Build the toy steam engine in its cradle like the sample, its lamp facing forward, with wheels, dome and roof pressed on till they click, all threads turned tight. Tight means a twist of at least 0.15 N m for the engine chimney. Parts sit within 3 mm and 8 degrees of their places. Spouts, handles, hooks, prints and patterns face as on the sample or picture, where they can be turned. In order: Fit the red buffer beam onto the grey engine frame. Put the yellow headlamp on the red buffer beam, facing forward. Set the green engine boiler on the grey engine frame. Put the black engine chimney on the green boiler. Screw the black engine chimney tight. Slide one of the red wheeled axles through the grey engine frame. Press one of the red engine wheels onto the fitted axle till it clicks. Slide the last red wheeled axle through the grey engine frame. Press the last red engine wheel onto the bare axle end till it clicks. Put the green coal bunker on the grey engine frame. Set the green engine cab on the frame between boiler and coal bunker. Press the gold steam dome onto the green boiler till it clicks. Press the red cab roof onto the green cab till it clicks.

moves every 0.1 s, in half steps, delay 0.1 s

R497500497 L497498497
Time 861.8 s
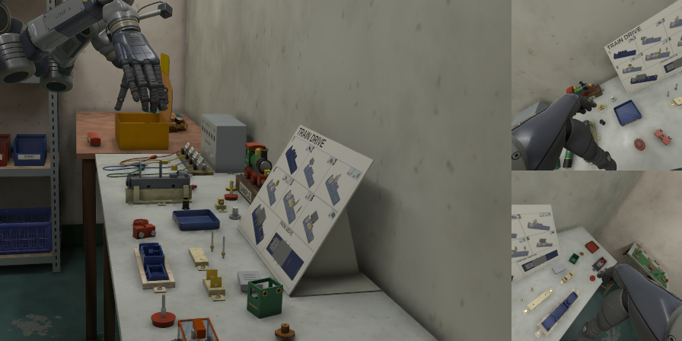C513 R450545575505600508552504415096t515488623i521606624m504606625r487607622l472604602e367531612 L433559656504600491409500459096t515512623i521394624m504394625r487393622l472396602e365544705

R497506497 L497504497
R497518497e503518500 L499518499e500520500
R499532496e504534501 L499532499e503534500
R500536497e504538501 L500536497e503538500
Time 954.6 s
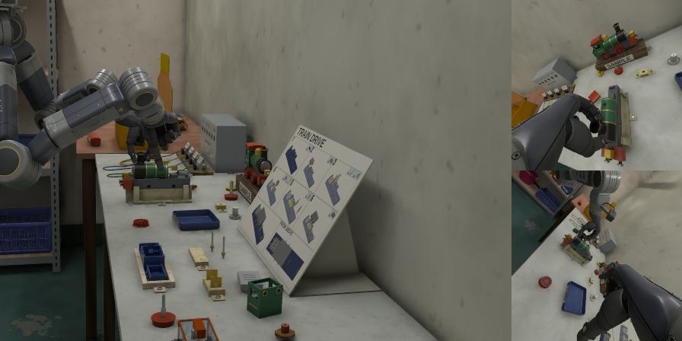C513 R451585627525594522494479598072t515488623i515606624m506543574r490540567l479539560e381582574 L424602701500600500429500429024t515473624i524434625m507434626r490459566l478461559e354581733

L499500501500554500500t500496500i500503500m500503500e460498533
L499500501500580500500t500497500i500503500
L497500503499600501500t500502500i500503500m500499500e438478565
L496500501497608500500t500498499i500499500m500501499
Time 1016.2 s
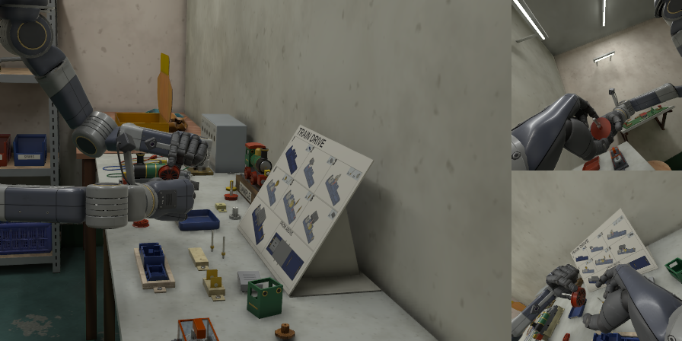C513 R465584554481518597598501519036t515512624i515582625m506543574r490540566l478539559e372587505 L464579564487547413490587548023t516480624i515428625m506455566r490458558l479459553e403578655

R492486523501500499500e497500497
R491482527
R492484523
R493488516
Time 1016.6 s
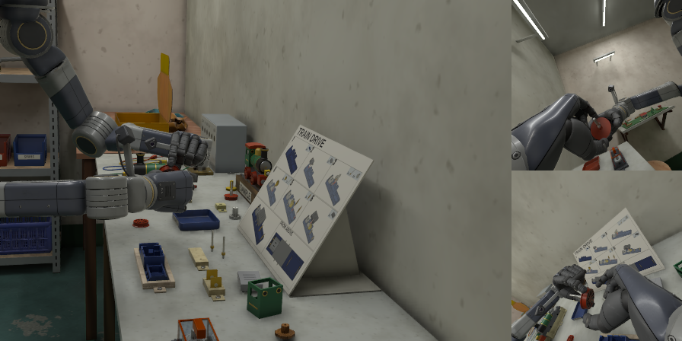C513 R464581558481517597598500519036t515512624i515582625m506543574r490540566l478539559e371588506 L464579564487547413491587548023t516480624i515428625m506455566r490458558l479459553e403578655

R496494507
hold
hold
hold
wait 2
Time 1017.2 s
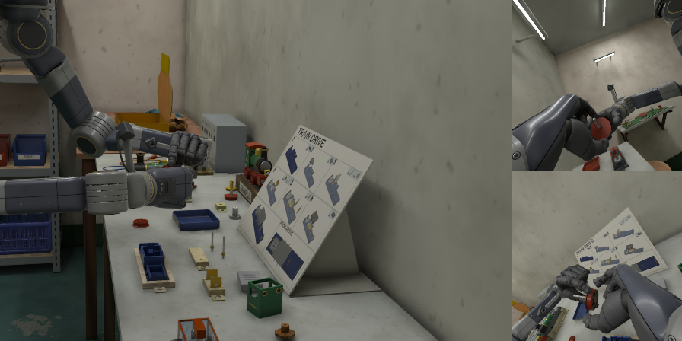C513 R464580560481517597598500519036t515512624i515582625m506543574r490540566l478539559e371588506 L464579564487547413490587548023t516480624i515428625m506455566r490458558l479459553e403578655

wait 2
Rt500509500i500492500
Rt500512500i500488500
Rt500512500i500488500
Rt500503500i500497500r500500499
Rt500505499i500496499m500500498r500500498l501500498
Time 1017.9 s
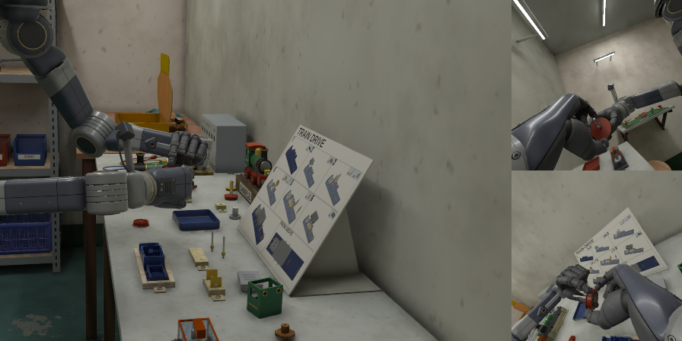C513 R464580560481517597598500519022t515520625i515573626m506543574r490540566l478539559e371588506 L464579564487547413490587548023t516480624i515428625m506455566r490458558l479459553e403578655

R497498500t501510498i501491498m500500497r500500497
Rm500500497r500500497l501500497
Rt501512498i501489498m500500497r500500497
R499498499i501488498m500500497r500500497l501500497
Rm500500497r500500497
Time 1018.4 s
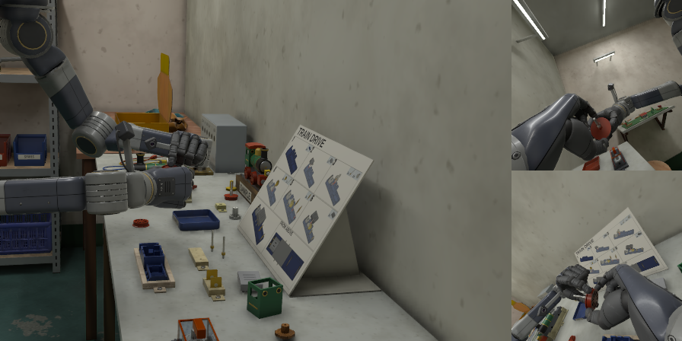C513 R463580560481517597598500519021t515522625i515572625m506543570r490540562l479539556e371588506 L464579564487547413490587548023t516480624i515428625m506455566r490458558l479459553e403578655

Ri501489498m500500497r500500497l500500498
Rm500500497r500501497l500500498 B499502500
B496509500
Rm500500497r500501498l500501498 B491519500
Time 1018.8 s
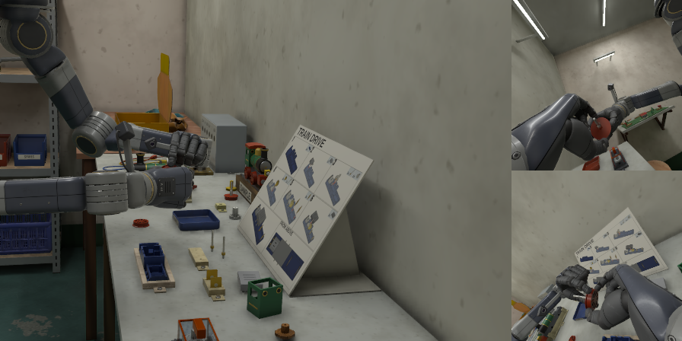C513 R463580560481517597598500519021t515521625i515571625m506543566r490540559l479539553e371588506 L464579564487547413490587548023t516480624i515428625m506455566r490458558l479459553e403578656

B486528500
B483537500
Rm500501499r500501499l500501499 B479544500
B476550499
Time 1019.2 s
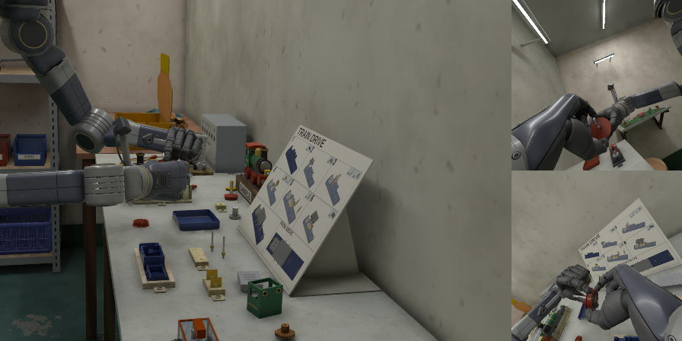C513 R460580572481517597598500519021t515521625i515571625m506543564r490541557l479540552e367588519 L460579576487547413491587549023t516480624i515428625m506455566r490458558l479459553e399578668

B474554499
Rr499501499l500501500 B473557500
B473559500
B473559500
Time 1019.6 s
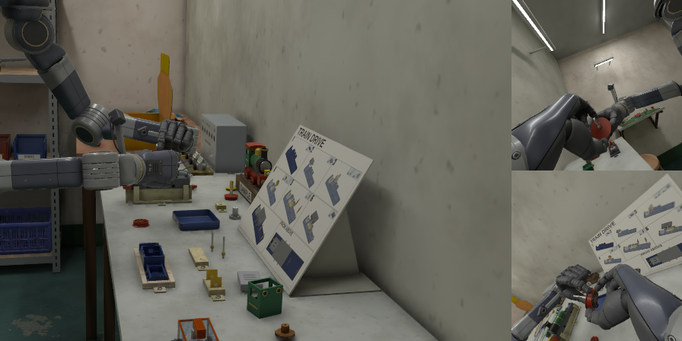C513 R451580601482517597598500519022t515521625i515571625m506544563r490542556l478542551e360588544 L452579605487547413491587548023t516480624i515428625m506455566r490458558l479459553e392578693

B473556499
B475553499
B477548500
B480542500
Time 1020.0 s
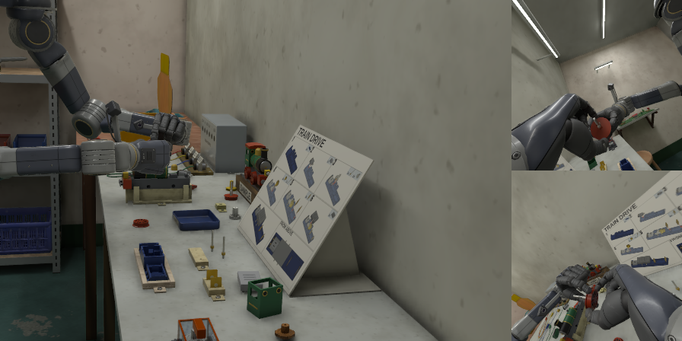C513 R444580628482517597598500518022t515521625i515571625m506544563r490542556l478542551e352588571 L444579632487547413491587548023t516480624i515428625m506455566r490458558l479459553e385578720

B484534500
B488525501
B492516500
hold
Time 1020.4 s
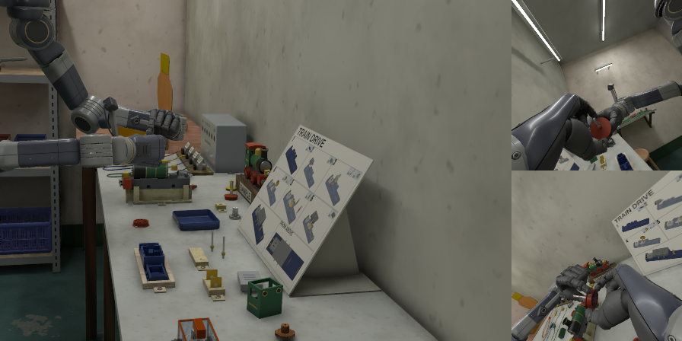C513 R440580643482517597598500519022t515521625i515571625m506544563r490542556l478542551e347588588 L440579646487547413491587548023t516480624i515428625m506455566r490458558l479459553e380578737

L496498493501500499500
hold
hold
L496498504t499495500m500501501r500500501l500501501
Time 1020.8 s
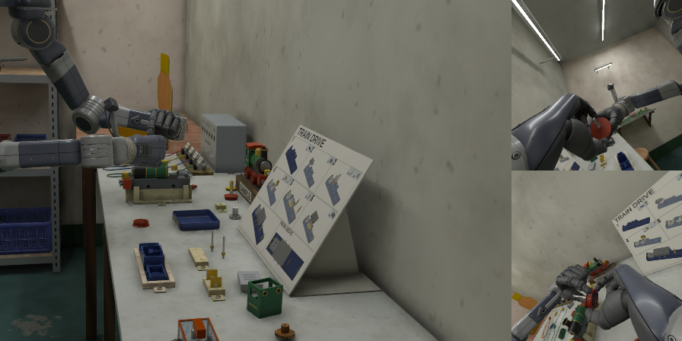C513 R440580642482517597598500518022t515521625i515571625m506544563r490542556l478542551e347588589 L440579646487548413491587549023t516480624i515428625m506455566r490458558l479459553e380578738

hold
hold
hold
hold
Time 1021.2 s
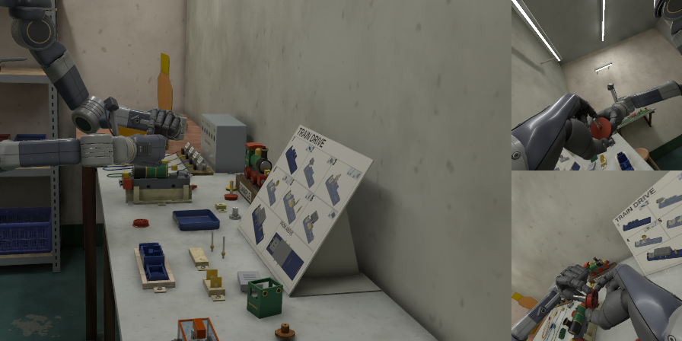C513 R440580643482517597598500518022t515521625i515571625m506544563r490542556l478542551e347588589 L440579647487547413491587548023t515480625i515428625m506456567r490458559l478460554e380578739

Li500505499
Lt500498500i500502500
Lt500501500i500499500
Lt500502500i500498500
Lt500503500i500497500
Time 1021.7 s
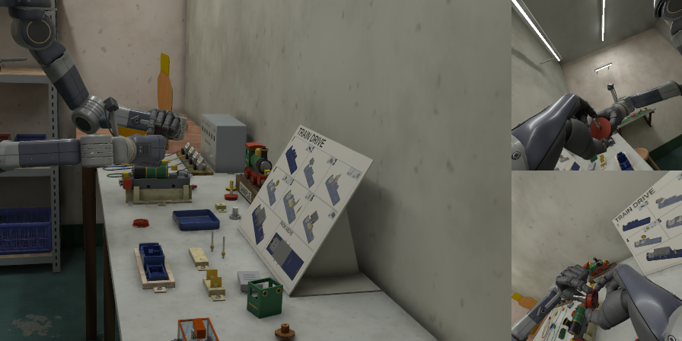C513 R440580643482517597598500518022t515521625i515571625m506544563r490542556l478542551e347588589 L440579647487547413491587549024t515481625i515427625m506456567r490458559l478460554e380578739

Lt500504500i500496500
Lt500507500i500493500m500500503r500500502l500500502
Lm500500505r500500503
Li500496500m500500505
Lm500500504r500500502l500500502
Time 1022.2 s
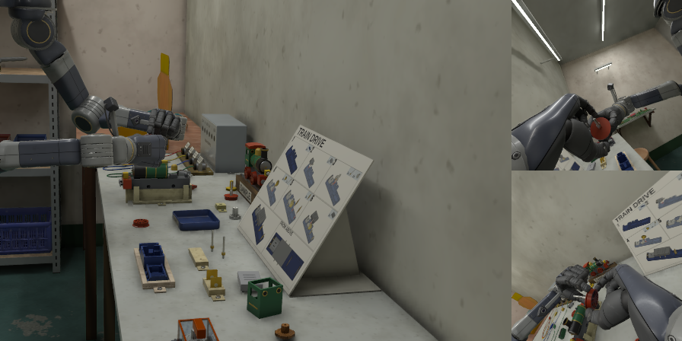C513 R440580643482517597598500518021t515521625i515571625m506544563r490542556l478542551e347588589 L440579647487547413491587549033t515486625i515421625m506456569r490458561l478460555e380578739

Lr500500502
Ll500500502
L497498503m500500501r500500502
L495490514r500501501
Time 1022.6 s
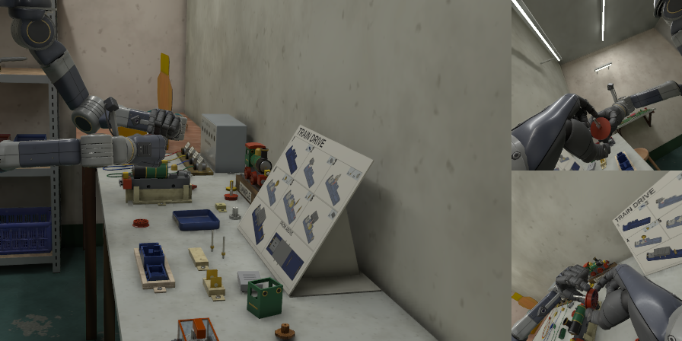C513 R440580643482517597598500518021t515521625i515571625m506544563r490542556l478542551e347588589 L440579647487547413491587549036t515489625i515418625m506456573r490458564l478460558e380578739

L492480531r500501501l501500501
L488462561501500499500r500501501
L485450585507500496500e478486546
L486458589524500484500r500501501l500501501e488468561
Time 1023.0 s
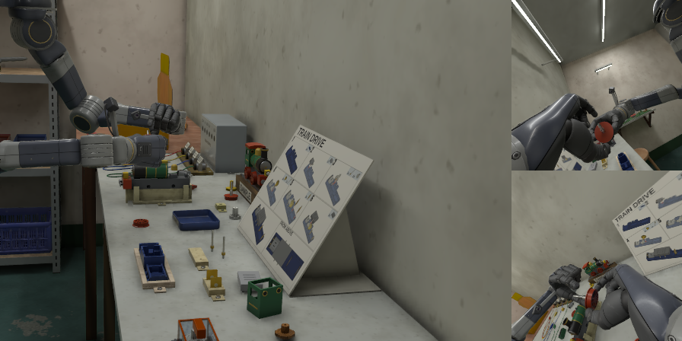C513 R440580643482517597598500518021t515521625i515571625m506544563r490542556l478542551e347588589 L439574654487548413491587549037t515489625i515418625m506457574r490459565l479460559e377578742

L490480577542502471500e503456564
L492512543550502462500e508460549
L492542506550502457500e505472532
L491564480550500454500e500486517
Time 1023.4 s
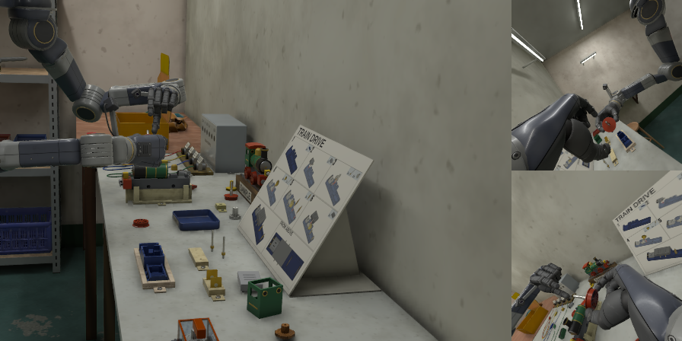C513 R440580643482517597598500518021t515521625i515571625m506544563r490542556l478542551e347588589 L437571671499571429508571570037t515489625i515418625m506457574r490460566l478461560e375571755

L488580466547500454500e494498506
L486590456542500454500e491508495
L485598449536500454500e488518486
L485602444530500457500e487524476
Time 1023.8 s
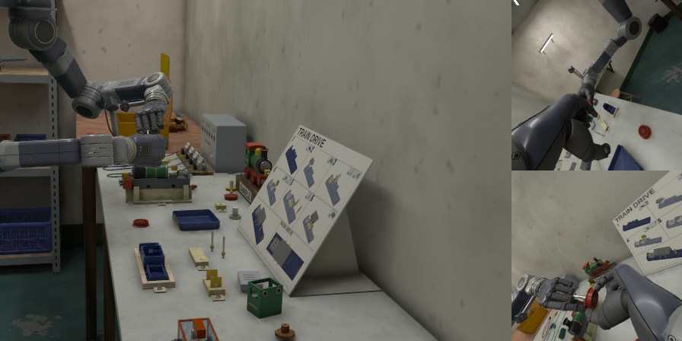C513 R440580643482517597598500519021t515521625i515571625m506544563r490542556l478542551e347588589 L437589665528586457527536589037t515489625i515418625m506457574r490460566l478461560e374570756

L488606441526500461500
L486604439522500468500
L488598444516500474500
Rt500512498m500501500r500501500 L489576459510500481500
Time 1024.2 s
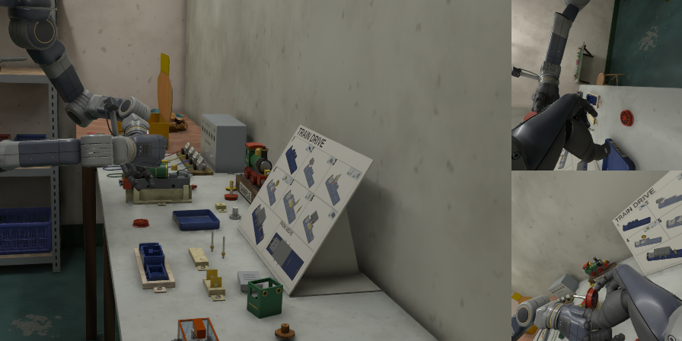C513 R440580643482517597598500518021t515521625i515571625m506544563r490542556l478542551e347588589 L435612653553581474534508594037t515489625i515418625m506457574r490460566l478461560e371576749

L491548475507500490500
L494522489
hold
L499500501
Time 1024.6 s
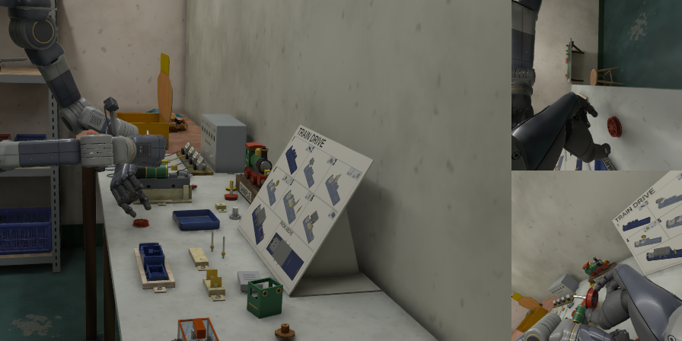C513 R440580643482517597598500518022t514521625i515571625m506545563r490543556l478542551e347588589 L433624647560577478535500594037t515489625i515418625m506457574r490460566l478461560e369580744

hold
L500500500t500498500i500501500
L500504500t501496500i501505500m500500499r500500499l501500499
L499512501499500499500t500499500i500501500m499500500r500499500l501500500
L499522501r500499500
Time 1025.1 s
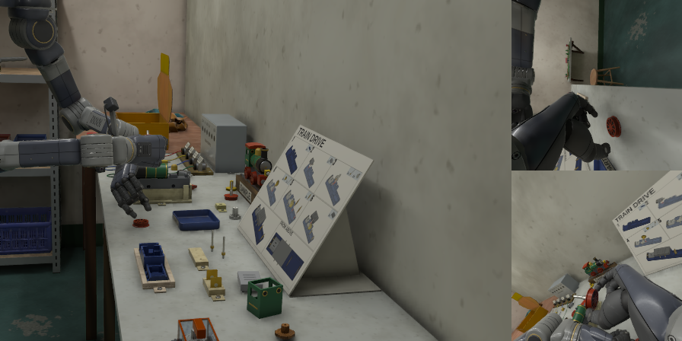C513 R440580643482517597598500518022t514521625i515571625m506545563r490543556l478542551e347588589 L434625647560577478534500594034t515487625i515420625m506456574r490460566l479461560e369580743

L499528501i500498500m500500501r500500501
L499526501
L497516500
L497508500
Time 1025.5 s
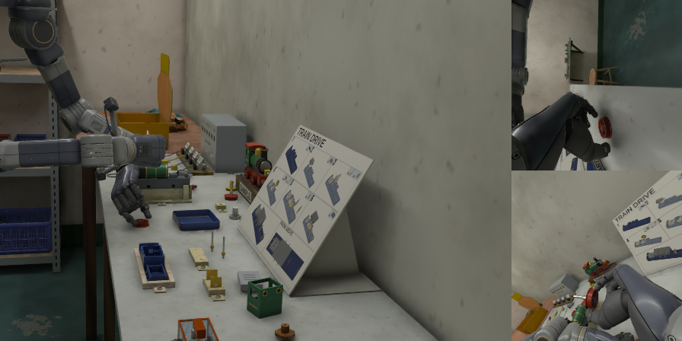C513 R440580643482517597598500518022t514521625i515571625m506545563r490543556l478542551e347588589 L434630647560577478534500594035t515488625i515419625m506457574r490460566l479461560e369581743

L497502500
hold
hold
Rt502512498 Lt500497500i500503500
Lt500488500i500512500
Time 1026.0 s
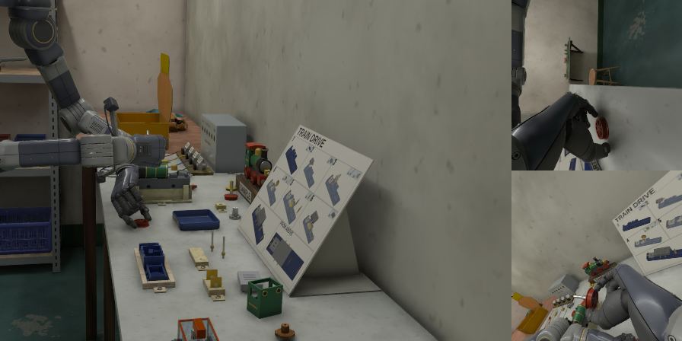C513 R440580643482517597598500518022t514521625i515571625m506545563r490543556l478542551e347588589 L434631647560577478534500594035t515488625i515419625m506457575r490460567l479461560e368581743

Li500512500
Lt500498500i500502500r500500499
Lt501495499i501505499m500500498r500500498l500500499
Lt501490498i501510498m500500497r500500497l500500497
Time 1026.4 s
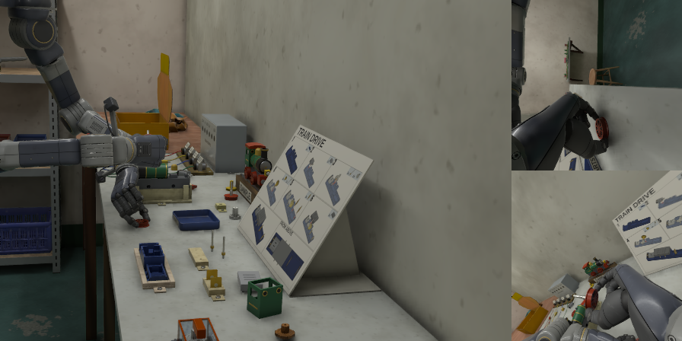C513 R440580643482517597598500518022t515521625i515571625m506545563r490543556l478542551e347588589 L434631647560577478534500594024t514481625i515427626m506457575r490460566l479461560e368581743

L499498501t501489498i501511498m500500497r500500497
L503484503t501488498i501512498m500500497r500500497l501500497
L507468507m500500497r500500497l501499497
L529450525m500500497r500500497
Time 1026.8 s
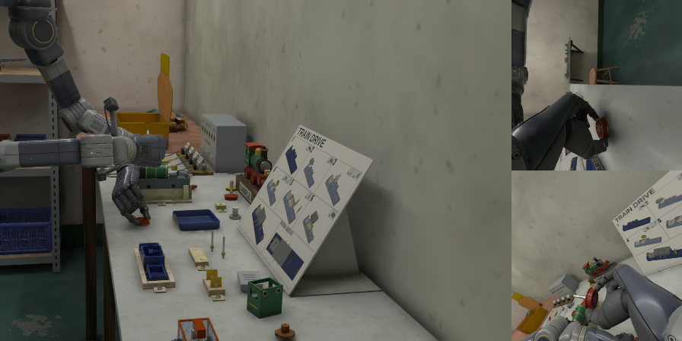C513 R440580643482517597598500518022t515521625i515571625m506545563r490543556l478542551e347588589 L435629647560577478534500594021t515479625i515429625m506456571r490460562l479461556e369581743

L552434547m500500497r500500497l500500498
L556424560503494503500m500500497r500500497l500500498
L551424563506488506500
L535436553509478508500m500500497r499499498l500499498
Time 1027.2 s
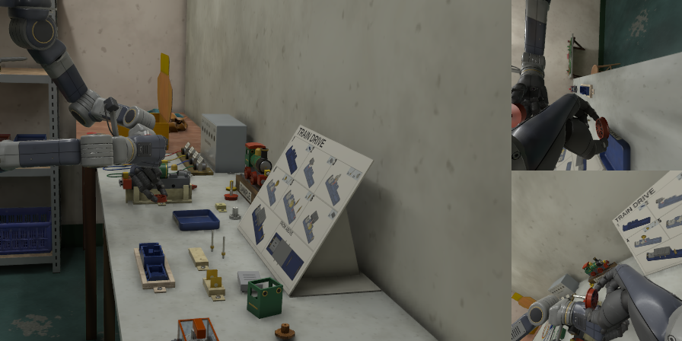C513 R440580643482517597598500518022t515521625i515571625m506545563r490543556l478542551e347588589 L445615658560578481531499595022t515479625i515429625m506456567r491460559l479460553e375575749

L519452541510468513500
L512460534512462517500
R497500500 L511464532513458518500m500499498r500499499l500499499
R497504506497500500500 L511464532515454522500
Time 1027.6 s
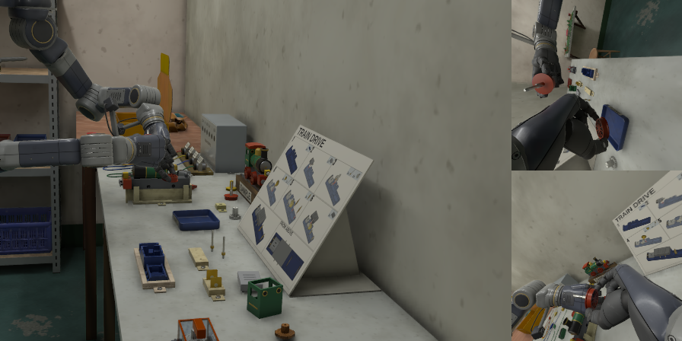C513 R440580643482517597598500518022t515521625i515571625m506545563r490543556l478542551e347588589 L450604668553585502508493599022t515479625i515429625m506456564r490459557l479459552e379570752

R497512514494498503500 L509464534513448527500e548474491
R496522527489496506500 L506466537510444530500r500499499e549472489
R495532537482496510500 L504470537506442531500e546472486
R494536544478494512500 L504472537505442532500
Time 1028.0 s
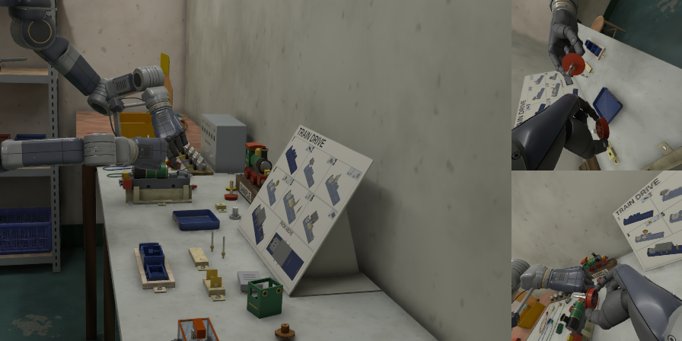C513 R439583646480521596598503520022t515521625i515571625m506545563r490543556l478542551e347588589 L452598676533591524476483596022t515479625i515429625m506455563r490458557l478459551e389566749

R495540548476492513500 L502474535502442532500
R495540548476494516500 L499478535498440534500
R495538548476494516500 L498480537495440534500
R495540548476492516500 L498480537492442531500
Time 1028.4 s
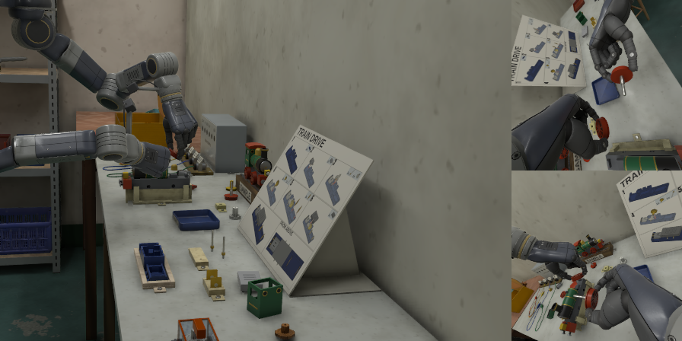C513 R438594658471536589595520523022t515521625i515571625m506545563r490543556l478542551e352586588 L451592685490594531439469573022t515479625i515429625m506455563r490458556l478459551e396561746

R494540547478492517500 L496484538489442531500
R495540545478492517500t500512497 L492488540485442530500e496498507
R497540547478492517500 L489488540484442529500
R497540547479492519500 L488490538481442526500
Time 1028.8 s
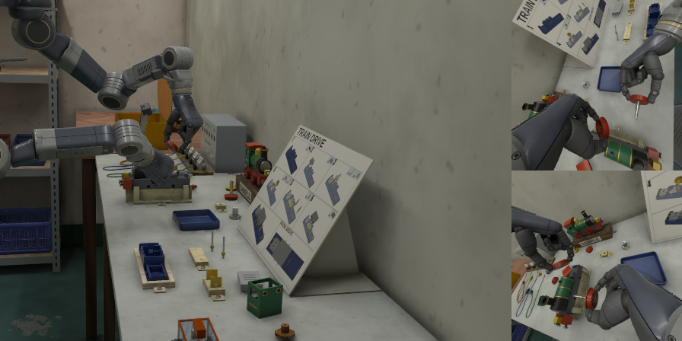C513 R438602667461545580590535525022t515522625i515572625m506545563r490543556l478542551e362582589 L449589692461591514422459548022t515479625i515429625m506455563r490458556l478459551e396560747

R495542545481492520500 L485494538478442523500
R495544543482494519500 L482498541476442522500
R494544541482494519500 L480500539475442520500
R492542537483494517500 L475504537472442518500e442538505
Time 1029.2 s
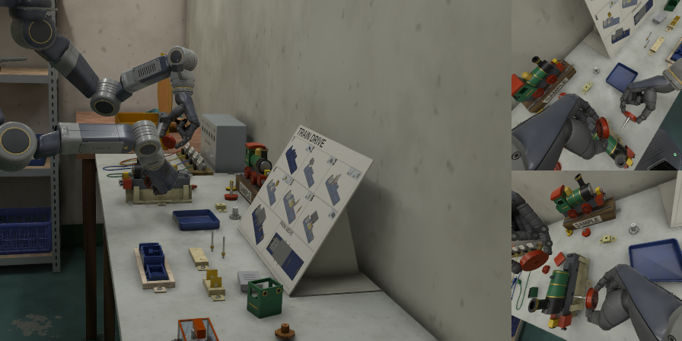C513 R437614678447549570581554523022t514522624i515572625m506545563r490543556l478542551e373576594 L446588701445579473416447515022t515479625i515429625m506455563r490458556l478459551e389565749

R494536530488494513500 L474506539471442513500e432544501
R495526520492496509500 L468512539469442509500e422552486
R496516510494498506500 L464520537468444508500
L455534538470448505500
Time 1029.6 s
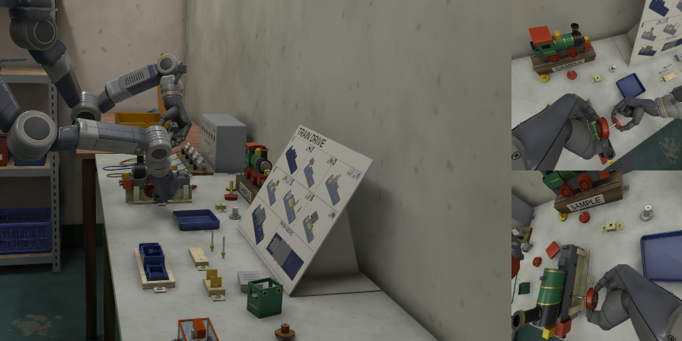C513 R436621684440549563574564521022t514522624i515572625m506545563r490543556l478542551e381571601 L441590708460563433421440491022t515479625i515429625m506455563r490458556l478459551e373576749

L448552536473452502500
L447572529483470500500
R499500499 L451586519
L465572508
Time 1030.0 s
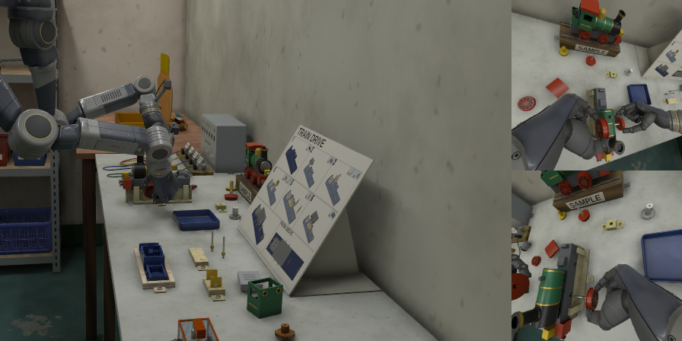C513 R436622684439549563574564521022t514522624i515572625m506545563r490543556l478542551e382571602 L431602715482549415426436479022t515479625i515429625m506455563r490458556l478459551e353588733

L480546500
L490522499
hold
hold
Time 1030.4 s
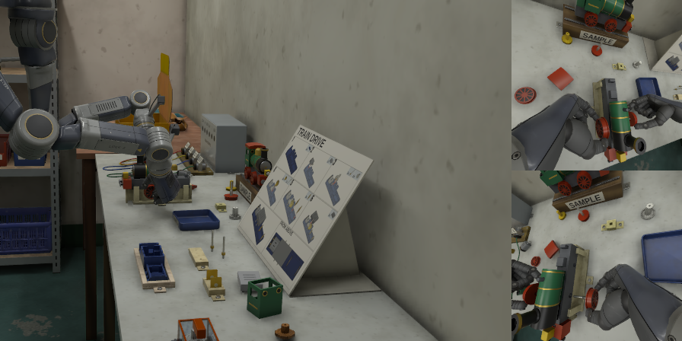C513 R436622684439549563574564521022t514522624i515572625m506545563r490543556l478542551e382570603 L427612716481549415426436479022t515479625i515429625m506455563r490458556l478459551e348591725

hold
hold
hold
L497498497
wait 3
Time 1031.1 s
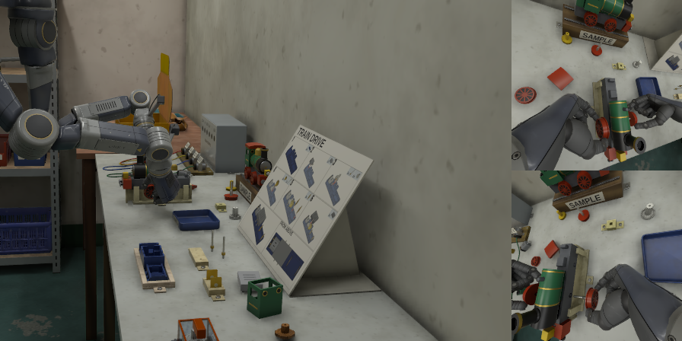C513 R436622684440549563574564521022t514522624i515572625m506545563r490543556l478542551e382571603 L427611716481550415426436479022t515479625i515429625m506455563r490458556l478459551e348591725

R496498499 L497500497
R494498503500502500500 L497504497499504499500
R492498506 L497508497
R493498507 L497508497
R495498509 L499506496
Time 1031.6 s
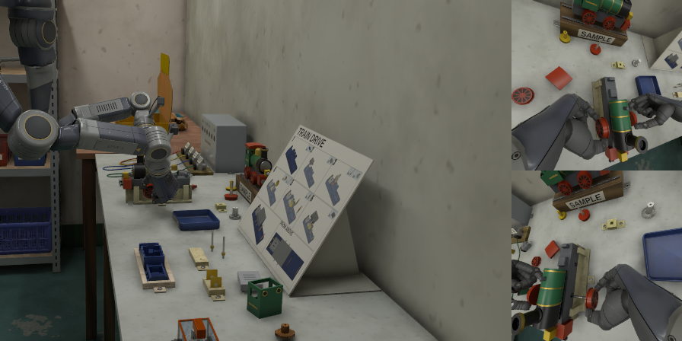C513 R435622685440549563574565520022t514522624i515572625m506545563r490543556l478542551e381571602 L427613716479549415426436481022t515479625i515429625m506455563r490458556l478459551e348591725

R495498509 L499506496
R495498509 L499508496
R495498509 L499508496
R496498507 L499506496
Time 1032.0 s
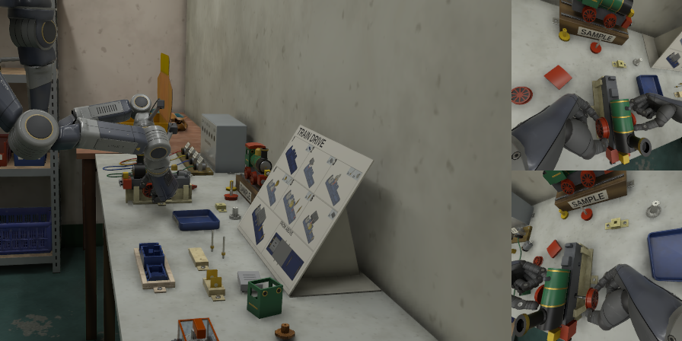C513 R434622687440549563574564520022t514522624i515572625m506545563r490543556l478542551e381571604 L427615715479549415426436481022t515479625i515429625m506455563r490458556l478459551e348591724

R496498507 L499506496
R495498509 L499508496
R495500509 L499508496
R496500507 L497506497t500488498r500499500
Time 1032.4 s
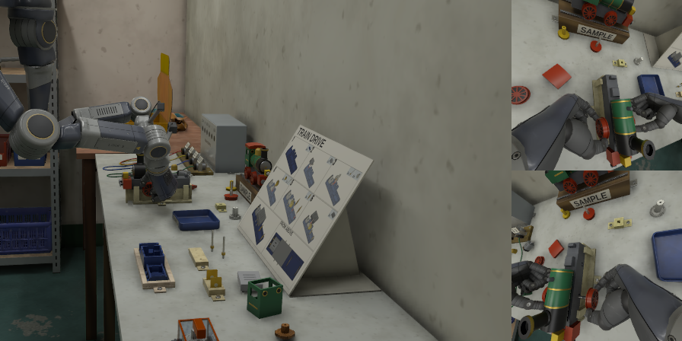C513 R434622690440549563574564520022t514522624i515572625m506545563r490543556l478542551e382571605 L427617715479549415426436481022t515479625i515429625m506455563r490458556l478459551e347591724

R496498507 L497506497
R495498509 L500508497500500500500
R495498509 L500508497
R495498509 L499506496
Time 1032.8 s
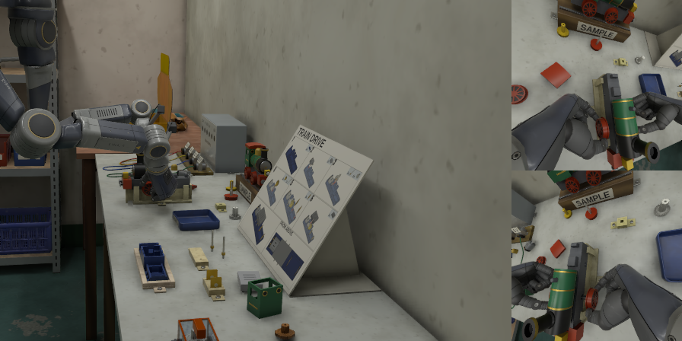C513 R433622692440549563574564520022t514522624i515572625m506545563r490543556l478542551e382571606 L427619714479549415426436481022t514479625i515429625m506455563r490457556l478459551e347591723

R495498509 L499506496
R495498509 L499506496
R496498507t502512498e506494500 L499506496
R496498507 L499508496
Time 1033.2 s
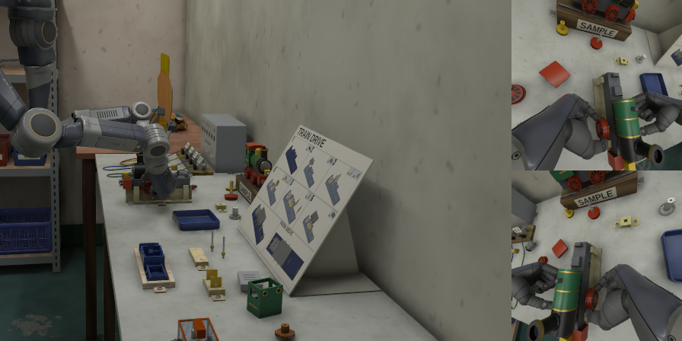C513 R433622694440549563574565520022t514522624i515572625m506545563r490543556l478542551e382571607 L428620714479549415426436481022t514479625i515429625m506455563r490457556l478459551e347591723

R496498507 L499508496
R494498506 L497504497
hold
R497498500
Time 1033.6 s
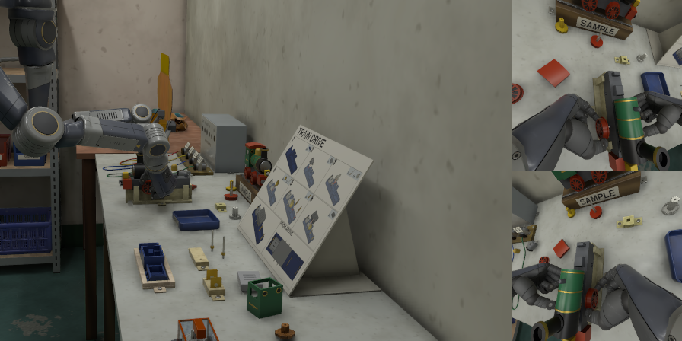C513 R432622695440549563574564520022t515522624i515572625m506545563r490543556l478542551e383570607 L428622713479549415426436481022t514479625i515429625m506455563r490457556l478459551e347591722

hold
hold
L500500494
L500500492499500499500
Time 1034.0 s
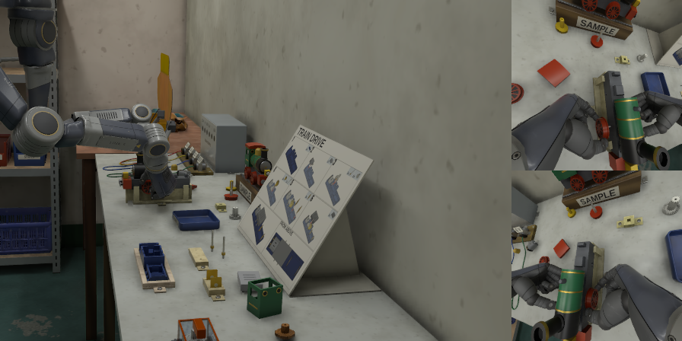C513 R432622696440549563574564520022t515522624i515572625m506545563r490543556l478542551e383570608 L428622713479549415426436481022t514479625i515429625m506455563r490457556l478459551e347591722

L500500489
L501498490
L501498490
L500498492
